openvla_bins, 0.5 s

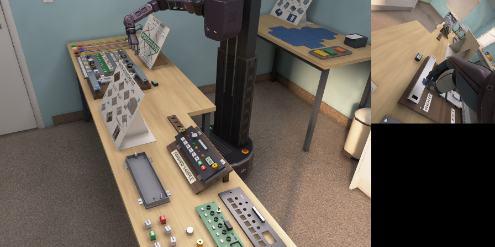R -315 -458 2117, 1 84 53, 35 50 -79, 2, tips 11 31 104, 21 45 106, 4 47 105, -8 33 49, -17 32 45. Base. Camera 1707, 0 -83 -55

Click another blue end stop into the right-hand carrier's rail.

116 157 161 127 124 125 0 128 128 128 128 128 128 128 128 128 128 128 128 128 128 128 128 128 128
